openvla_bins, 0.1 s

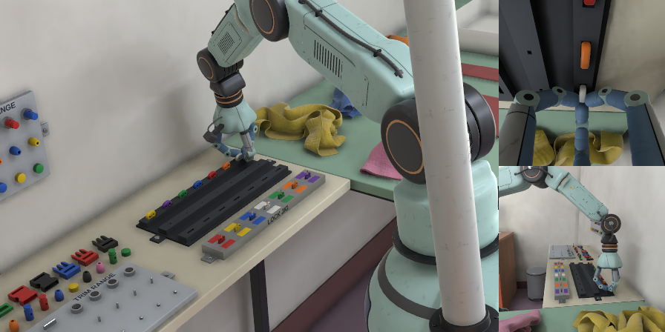R -13 -23 1863, 19 78 60, -44 -48 76, 5, tips 0 -12 132, 10 7 133, -6 3 132. Base. Camera 855, -7 -88 -46

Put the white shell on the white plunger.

128 124 126 128 128 128 5 128 128 128 128 128 128 128 128 128 128 128 128
